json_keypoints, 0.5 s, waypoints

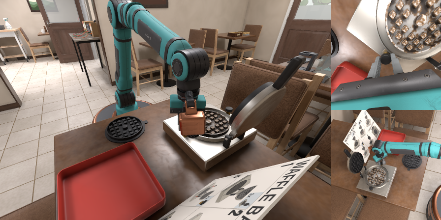R 812 31 852, 0 0 -100, 54 84 0, 28. Camera 1151 -236 1200, -74 40 -54, 49 87 -2
{"arm": {"points": [811.7, 31.1, 971.5, 799.4, 10.4, 851.5, 825.2, 51.1, 851.5]}}

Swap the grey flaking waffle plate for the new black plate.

{"arm": {"points": [812.2, 30.9, 971.3, 790.2, 8.3, 851.2, 834.1, 53.8, 851.3]}}
